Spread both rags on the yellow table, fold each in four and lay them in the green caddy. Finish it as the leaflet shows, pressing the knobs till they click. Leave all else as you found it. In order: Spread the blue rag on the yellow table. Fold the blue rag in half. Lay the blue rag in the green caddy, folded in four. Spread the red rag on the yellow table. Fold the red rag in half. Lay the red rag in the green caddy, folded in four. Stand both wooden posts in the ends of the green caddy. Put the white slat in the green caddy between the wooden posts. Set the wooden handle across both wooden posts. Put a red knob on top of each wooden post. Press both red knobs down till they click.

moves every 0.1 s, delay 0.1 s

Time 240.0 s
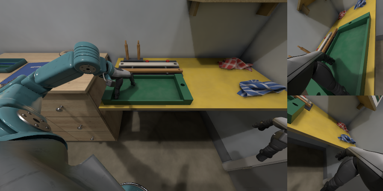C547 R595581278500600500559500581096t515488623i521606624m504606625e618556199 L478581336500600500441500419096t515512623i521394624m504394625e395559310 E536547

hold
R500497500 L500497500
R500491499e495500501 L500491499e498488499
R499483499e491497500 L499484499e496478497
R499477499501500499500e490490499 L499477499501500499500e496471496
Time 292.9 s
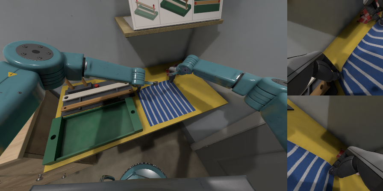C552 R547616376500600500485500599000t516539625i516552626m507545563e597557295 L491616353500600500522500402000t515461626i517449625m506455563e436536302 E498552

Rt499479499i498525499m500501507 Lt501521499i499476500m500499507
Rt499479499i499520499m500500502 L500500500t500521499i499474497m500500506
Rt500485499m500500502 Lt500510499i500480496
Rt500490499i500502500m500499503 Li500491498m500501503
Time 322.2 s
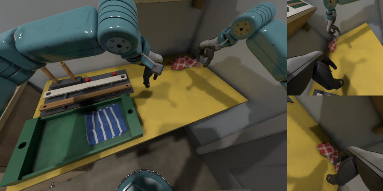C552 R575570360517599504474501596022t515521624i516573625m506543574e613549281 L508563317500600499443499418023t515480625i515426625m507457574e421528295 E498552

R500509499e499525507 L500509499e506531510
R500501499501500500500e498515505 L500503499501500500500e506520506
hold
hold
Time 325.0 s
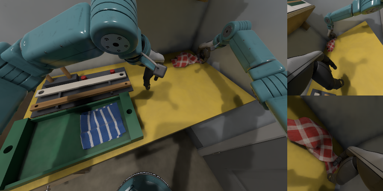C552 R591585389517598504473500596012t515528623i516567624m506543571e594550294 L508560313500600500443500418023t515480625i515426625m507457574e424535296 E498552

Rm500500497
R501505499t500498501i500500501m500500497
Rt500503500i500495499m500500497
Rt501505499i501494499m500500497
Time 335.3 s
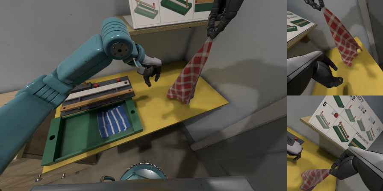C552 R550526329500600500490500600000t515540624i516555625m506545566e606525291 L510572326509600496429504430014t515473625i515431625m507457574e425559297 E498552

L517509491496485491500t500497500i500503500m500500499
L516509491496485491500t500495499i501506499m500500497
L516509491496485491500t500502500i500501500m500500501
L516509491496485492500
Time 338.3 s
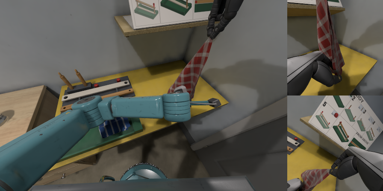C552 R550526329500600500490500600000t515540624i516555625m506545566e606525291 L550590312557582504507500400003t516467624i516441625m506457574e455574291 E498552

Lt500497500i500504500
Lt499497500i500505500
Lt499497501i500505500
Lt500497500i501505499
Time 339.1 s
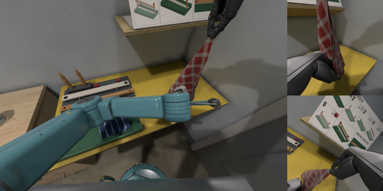C552 R550526329500600500490500600000t515540624i516555625m506545566e606525291 L550590312557582504507500400000t515462625i517448626m506457574e455574291 E498552

Lt501492497i501507498m500500499
Lt502487496i502512496m500500497
Lt501485495i502513495
Lm500500497
Lm500500497
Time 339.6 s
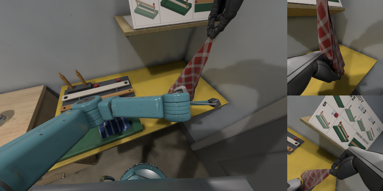C552 R550526329500600500490500600000t515540624i516555625m506545566e606525291 L550590312557582504507500400000t515461625i517448626m506457572e455574291 E498552

Lm500500497
Lm500500497
Lm500500497
Lm500500497
Lm500500497
Lm500500497
Lm500499498
L500499500m500499498
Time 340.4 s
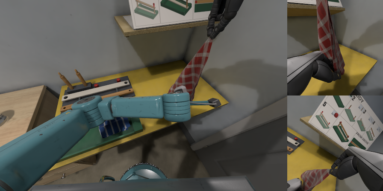C552 R550526329500600500490500600000t515540624i516555625m506545566e606525291 L550590312557582504507500400000t514461625i516448626m506456564e455574291 E498552

R500502503 L498494497500500501500m500499499e499490505
R500505506e503500497 L494487493500500502500e497480511
R501509509499498502500e508500494 L487477488501500503500e494466517
R502512511499497503500e511502492 L481468485501500504500e491453520
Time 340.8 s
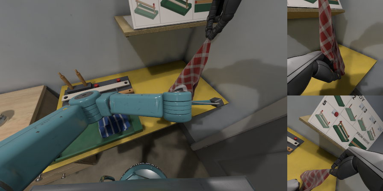C552 R550528331500600500490500599000t515540624i516555625m506545566e606525291 L548587310556583505507501400000t514461625i516448626m506455563e455570293 E498552

R504514511499497503500e513503490 L476464485501501506500e488444519
R506514509500497503500 L471465486502501507500e485440515
R508513506500496504500 L467466489502501508500e480441510
R510512503499496504500 L465467492501501508500e477445505
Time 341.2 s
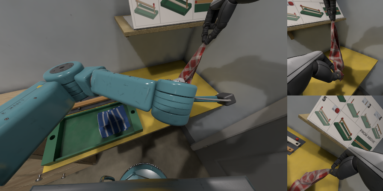C552 R552534335495600498485501599000t515540624i516555625m506545566e611527287 L537572304549587507506505400000t514461625i516448626m506455563e449548300 E498552

R511512499499496504500 L464468496501501507500e473449500
R511512495499496504500 L463468499502501507500e468451496
R512512492499497504500 L463468503502501508500e468457492
R513511489499497503500 L463469505501501508500e465460488
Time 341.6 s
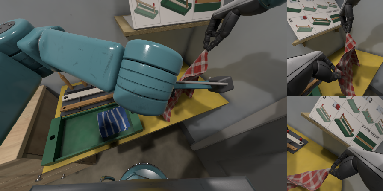C552 R556539334489599496479502598000t515540624i516555625m506545566e617532282 L522559302540591509504508400000t514461625i516448626m506455563e438526301 E498552

R513511488499496503500 L464471507501500507500e463468487
R512511488499497503500 L466472508501500506500e468478487
R509508491499498503500 L474479506501501505500
R506505494499498502500 L483487504501501503500
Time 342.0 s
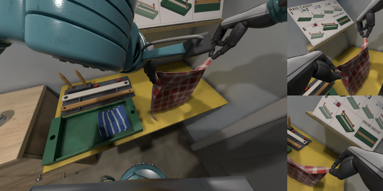C552 R561544329485599495475501597000t515540624i516555625m506545566e624536274 L506547305531595510503510401000t514461625i516448626m506455563e423513296 E498552

R503502498 L492494502500500502500
R501501499
hold
R500500500 L500500501
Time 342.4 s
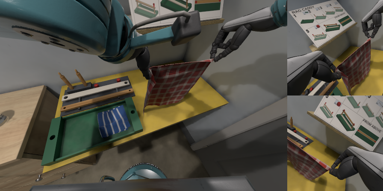C552 R562544328484598494473502596000t515540624i516555625m506545566e625536271 L503544306529595510502510401000t514461625i516448626m506455563e419511294 E498552

hold
hold
hold
hold
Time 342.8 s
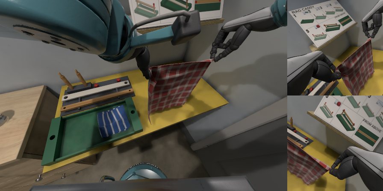C552 R562544328484598494473502596000t515540624i516555625m506545566e625536271 L503544306529595511502510401000t514461625i516448626m506455563e419511294 E498552

hold
hold
hold
hold
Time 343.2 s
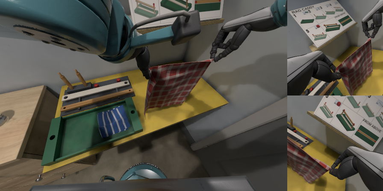C552 R562544328484598494473502596000t515540624i516555625m506545566e625536271 L503544306529595511502510401000t514461625i516448626m506455563e419511294 E498552

hold
hold
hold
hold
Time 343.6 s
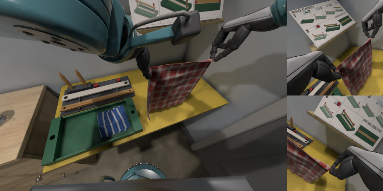C552 R562544328484598494473502596000t515540624i516555625m506545566e625536271 L503544306529595510502510401000t514461625i516448626m506455563e419511294 E498552

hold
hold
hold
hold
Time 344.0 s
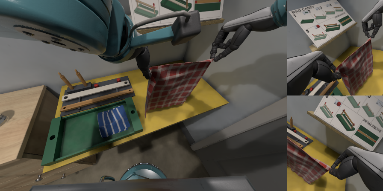C552 R562544328484598494473502596000t515540624i516555625m506545566e625536271 L503544306529595511502510401000t514461625i517448626m506455563e419511294 E498552

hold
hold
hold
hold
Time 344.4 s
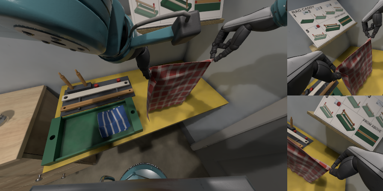C552 R562544328484598494473502596000t515540624i516555625m506545566e625536271 L503544306529595511502510401000t514461625i516448626m506455563e419511294 E498552

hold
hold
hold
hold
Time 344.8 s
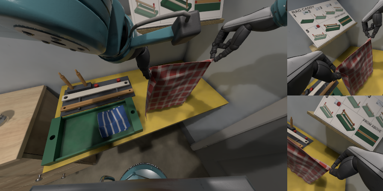C552 R562544328484598494473502596000t515540624i516555625m506545566e625536271 L503544306529595511502510401000t514461625i516448626m506455563e419511294 E498552

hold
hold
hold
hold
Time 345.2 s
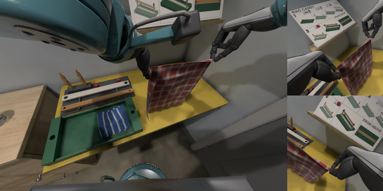C552 R562544328484598494473502596000t515540624i516555625m506545566e625536271 L503544306529595511502510401000t514461625i516448626m506455563e419511294 E498552

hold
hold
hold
R502500497 L502500496499500502500
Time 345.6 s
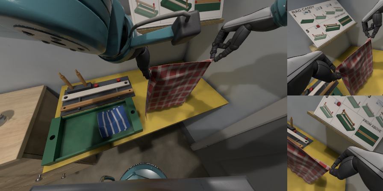C552 R562544328484598494473502596000t515540624i516555625m506545566e625536271 L503544306529595511502510401000t514461625i517448626m506455563e419511294 E498552

R505500492499501499500 L505500492497499504500
R509501486498501499500 L509500486495498508500
R512501481497501498500 L513500481493498512500e531477497
R514501478496501498500 L515500478491498514500e533470492
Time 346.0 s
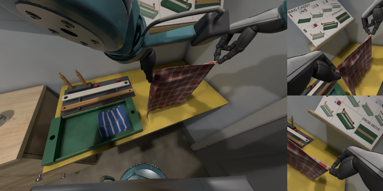C552 R565545324485599492474504597000t515540624i516555625m506545566e627536268 L506545302520598505503505400000t514461625i517448626m506455563e425508294 E498552

R515501477496501498500 L515500477491498514500e534468487
R514501477496501498500 L514501477491498514500e535473486
R514501477495502498500 L514501477490498514500e536477485
R514501477495502498500 L515501477490498514500e536479483
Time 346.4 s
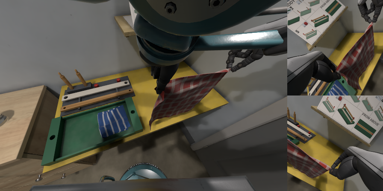C552 R571545314488598487476510597000t515540624i516555625m506545566e631535260 L511545291500600492506492400000t514461625i517448626m506455563e440496290 E498552

R515501477496501498500 L515502477491498513500e536482481
R515501477496501498500 L514502477491498513500e535486481
R513501480496501498500 L513501479491498512500e533489481
R509500485497501498500 L510501485493498509500e525492484
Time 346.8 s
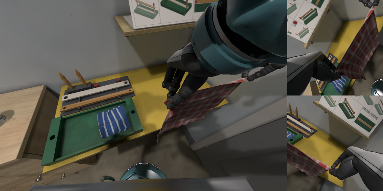C552 R578546304490598481479517596000t515540624i516555625m506545566e634534251 L516546281481596478512480403000t514460625i517448626m506455563e455488282 E498552

R506500490498501499500 L506501490496499506500e516495489
R503500495 L503500496
R501500498499500500500
L500500500
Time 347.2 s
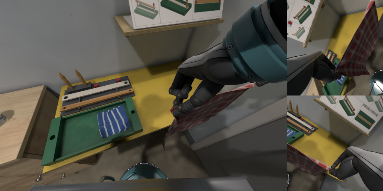C552 R580546300491597479480519596000t515540624i516555625m506545566e635533246 L519546277474593473515476404000t514460625i517448626m506455563e463486277 E498552

hold
hold
hold
hold
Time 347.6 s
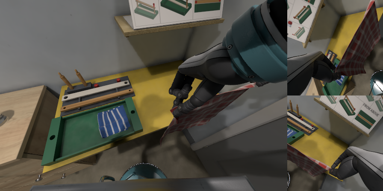C552 R580546300491597478480520596000t515540624i516555625m506545566e635533247 L519546277474593473515476404000t514460625i517448626m506455563e463486277 E498552

hold
hold
hold
hold
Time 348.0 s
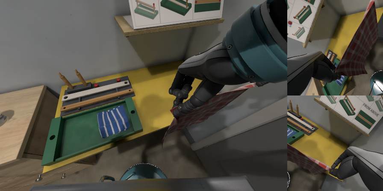C552 R580546300491597478480520596000t515540624i516555625m506545566e635533247 L519546277474593473515476404000t514460625i517448626m506455563e463486277 E498552

hold
hold
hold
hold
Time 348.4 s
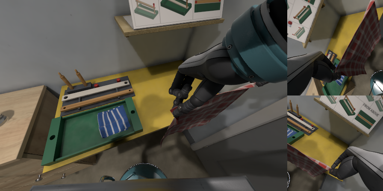C552 R580546300491597478480520596000t515540624i516555625m506545566e635533247 L519546277474593473515476404000t514460625i517448626m506455563e463486277 E498552

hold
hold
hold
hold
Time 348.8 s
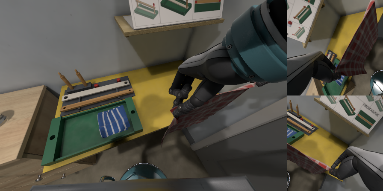C552 R580546300491597478480520596000t515540624i516555625m506545566e635533247 L519546277474593473515476404000t514460625i517448626m506455563e463486277 E498552

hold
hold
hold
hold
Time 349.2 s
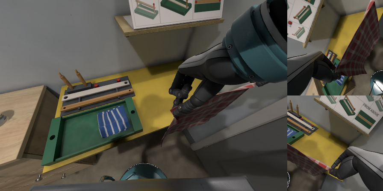C552 R580546300491597478480520596000t515540624i516555625m506545566e635533247 L519546277474593473515476404000t514460625i517448626m506455563e463486277 E498552

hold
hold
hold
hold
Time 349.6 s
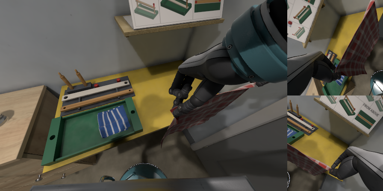C552 R580546300491597478480520596000t515540624i516555625m506545566e635533247 L519546277474593473515476404000t514460625i517448626m506455563e463486277 E498552

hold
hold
R500509500 L500508500e502498497
R500519500 L500519500e503500499
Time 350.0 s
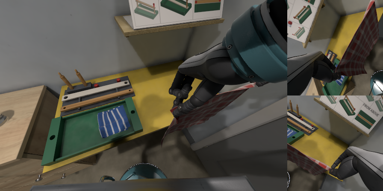C552 R580546300491597478480520596000t515540624i516555625m506545566e635533247 L519546277474593473515476404000t514460625i517448626m506455563e463486277 E498552

R500533500 L500533500e506508505
R500544501 L500544501e509514509
R499550505501500500500i500496499 L498550505500499501500e509523516
R497549510503500499500t501504499i501495499 L496549510502499501500e508536525
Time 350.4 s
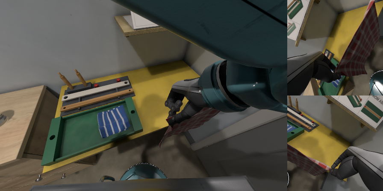C552 R580561301492597478480520596000t515540624i516555625m506545566e636533239 L519561278474593473515476404000t514460625i517448626m506455563e465489279 E498552

R492544520504501498500t501505499i501494499m500500499 L492544520504498501500e501544530
R488538529506501498500t501507498i501494498m500500498 L489538530505497502500e495546529
R486532536507501498500t500508497i501493497m500500497 L487533537506496502500e489546527
R485528539507502497500t500510497i501491497 L486529539507496502500e486545522
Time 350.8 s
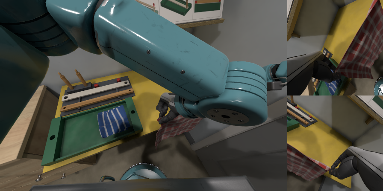C552 R576580310494599484481514597000t516539624i516554625m506545565e636536241 L515579288472593477519482404000t514460625i517448626m506455563e466506290 E498552

R484526541507502497500 L485526540507496502500e483544519
R484525542508502497500t501509497 L484525541507497502500e482542515
R484524542507502497500t501510497 L484525541506497502500e482542512
R484521541505501498500 L485522541506497500500e481538508
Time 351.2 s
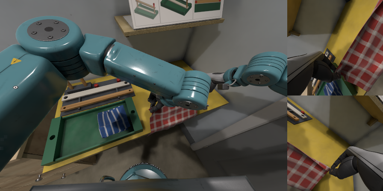C552 R570590326497600493484507598000t515540624i516554625m507545563e632545257 L509589303470594483525491404000t514460625i517448626m506455563e460525298 E498552

R485520541504501498500 L485521540505498499500e479533506
R485519541504501499500m500501499 L485519539504499498500e480525504
R485518541i502490496 L486518539503499497500e481521502
R486516541 L486516539503500496500
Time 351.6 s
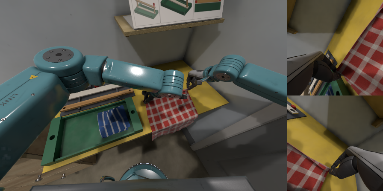C552 R564599343500600499485501599000t515540624i516554625m507545563e623554271 L503598320471595488528496404000t514460625i517449626m506455563e451539301 E498552

R486516540 L485516538503500496500
R485516540501500499500 L484516538502500496500
R485515540e470506527 L485515539502500495500
R486515539 L486515538502500495500
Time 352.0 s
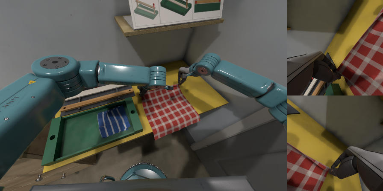C552 R556607363501600499485501599000t516540624i517554625m507546563e611559283 L495607339477597491529498404000t514460625i517449626m506455563e444544301 E498552

R487515537 L487516535502500495500
R488516532 L488516531502500496500
R492513521 L492513520
R497508510 L497508509
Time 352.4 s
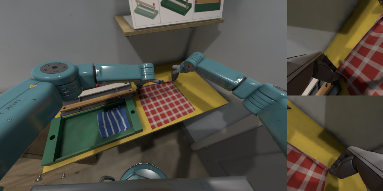C552 R551614377501600499485501599000t516540624i517554625m507546563e598561293 L490613353483598493529498404000t514460625i517449626m506455563e441548301 E498552

R500504503t500509497i501492497 L500504502501501499500
Rt500505498i500495498
R500501500t500504499i500496499m500499502
Rm500499503
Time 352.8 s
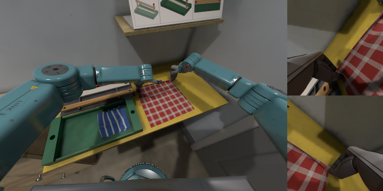C552 R551615379501600500485500599000t515540624i516555625m507546563e595562294 L490615354484599494528499404000t514460625i517449626m506455563e441550301 E498552

Rm500500502 Lt502487496i502512496
Rt500498500i500502500m500500502 L500500501t502495498i501503499m500500502
R500500501t500486500i499513500m500499506 Lt501511500i499487501m500501507
Rt500478500i499520500m500499505 Lt501521499i498476500m500500508
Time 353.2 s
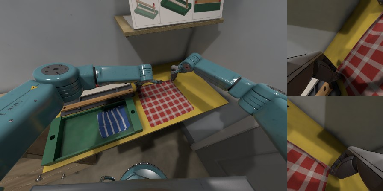C552 R551615378501600500485500599000t515539624i516556625m507545566e595562294 L490615354484598494528499404000t514461625i517448626m506455564e441549301 E498552

R499500501i499518500 Lt501523499i498475499m500500506
Rm500500502 L500500500t500514500i499485499m500500502
Rt500495500m500500504 Lm500500502
Lt500501500m500501503
